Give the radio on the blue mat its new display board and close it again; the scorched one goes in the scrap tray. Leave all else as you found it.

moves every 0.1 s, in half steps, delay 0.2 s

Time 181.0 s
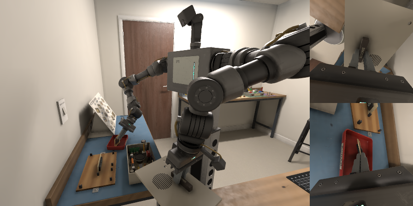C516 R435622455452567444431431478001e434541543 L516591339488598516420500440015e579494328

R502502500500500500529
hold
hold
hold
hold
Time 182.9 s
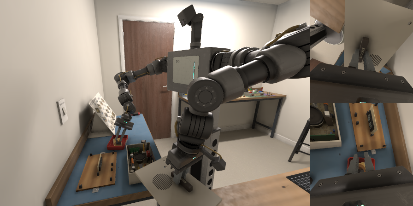C516 R439613433476579443413457477018e430530526 L516591339488598516420500440015e579494328

R507488396502500460500
R506488412500500466500
R505490428499500474500
R502492450499498482500
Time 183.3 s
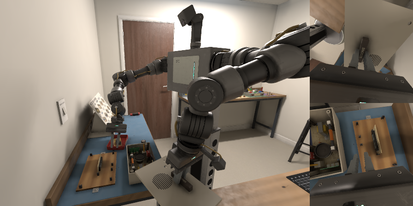C516 R441611411500583445404485477018e432528506 L516591339488598516420500440015e579494328

R501494468501498488500
R501496486500500494500
hold
hold
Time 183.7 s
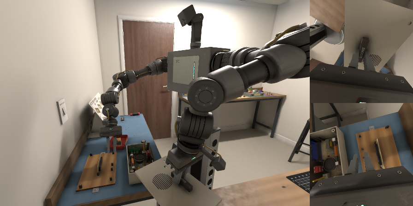C516 R441609399514582445403500476018e436528495 L516591339488598516420500440015e579494328

hold
hold
R494502498
R486502495
R474504493
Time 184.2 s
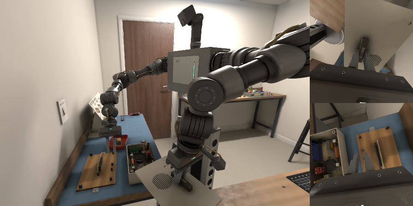C516 R441609399514582445403500477018e436528495 L516591339488598516420500440015e579494328

R464504492
R458506492
R454508490
R456510490
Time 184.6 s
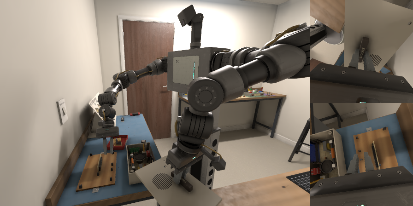C516 R437610397514582445403500477018e437528493 L516591339488598516420500440015e579494328

R460510490
R470510493
R478510495
R488510499
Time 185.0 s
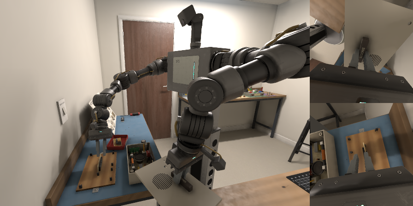C516 R428612395514582445403500476018e440529486 L516591339488598516420500440015e579494328

R496510500
R500510500
R500512500
R500518500
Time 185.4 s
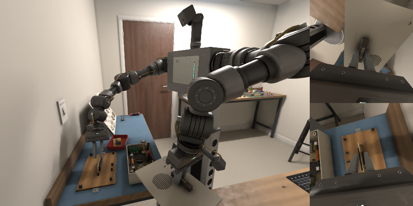C516 R426614395514582445403500476018e442530484 L516591339488598516420500440015e579494328

R500524500
R500518500
R500510502
hold
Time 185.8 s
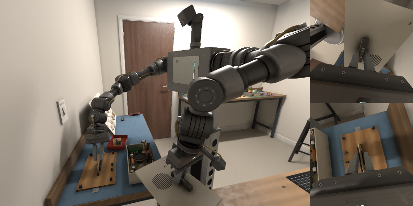C516 R426617394514582445403500476018e443532483 L516591339488598516420500440015e579494328

hold
hold
R500498500498500500482
hold
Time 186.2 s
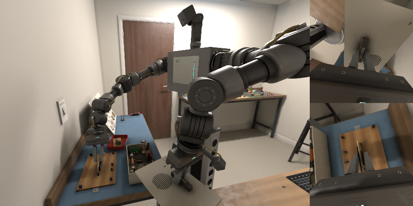C516 R426619395514582445403500477018e444533483 L516591339488598516420500440015e579494328

hold
hold
hold
hold
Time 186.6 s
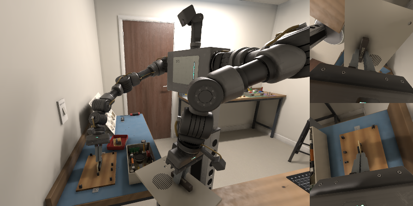C516 R426618395514582444403500477001e444533483 L516591339488598516420500440015e579494328

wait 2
R500494502
R500488502
R500482500
R500478500
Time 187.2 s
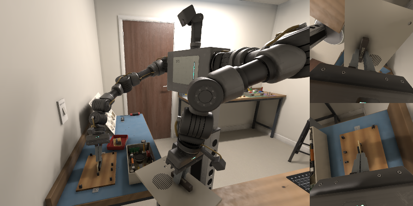C516 R426618395514582444403500477001e444533484 L516591339488598516420500440015e579494328

R500478500
R500478500
R500484500
R500486500
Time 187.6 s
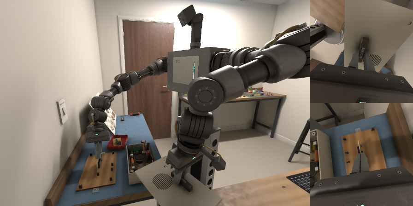C516 R426614395514582444403500477001e441530485 L516591339488598516420500440015e579494328

hold
hold
hold
R500492502
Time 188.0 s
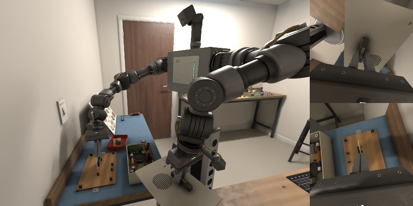C516 R425612394513582444403500477001e441528486 L516591339488598516420500440015e579494328

R502482502
R512468501
R528460499
R556450497
R582448498
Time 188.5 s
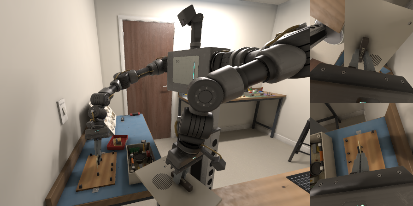C516 R426609395514582444403500477001e439527487 L516591339488598516420500440015e579494328

R604450497500498500500
R612458495
R618474493
R620488493
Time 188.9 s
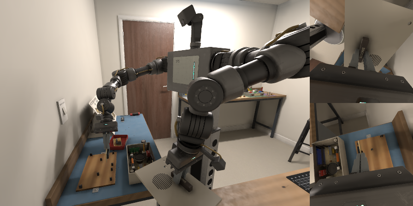C516 R440599394513582444403500477001e436522492 L516591339488598516420500440015e579494328

R624502494
R618510495e522516465
R608518495500498500500
R598522496
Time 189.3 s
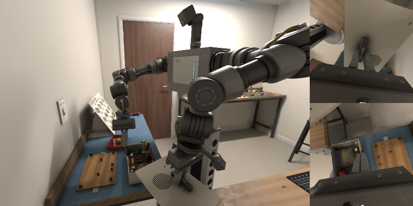C516 R464596393513582444403500476001e437524490 L516591339488598516420500440015e579494328

R578522498
R560518499
R540514500
R526508499
